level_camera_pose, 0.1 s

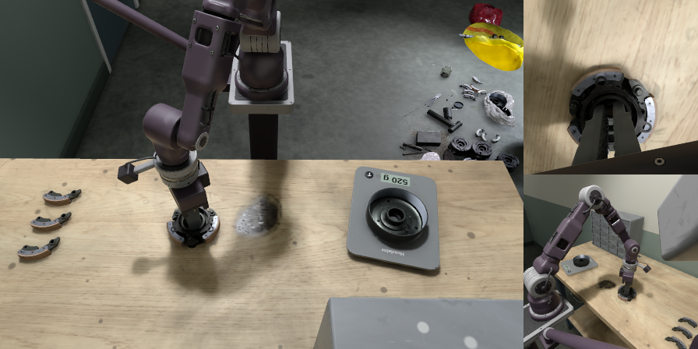R -145 654 415, 0 100 0, -49 0 87, 9. Camera 678, -1 78 63, 100 1 0
R464663354500600500451500587009

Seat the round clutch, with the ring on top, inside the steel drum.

R464662354500600500451500587012
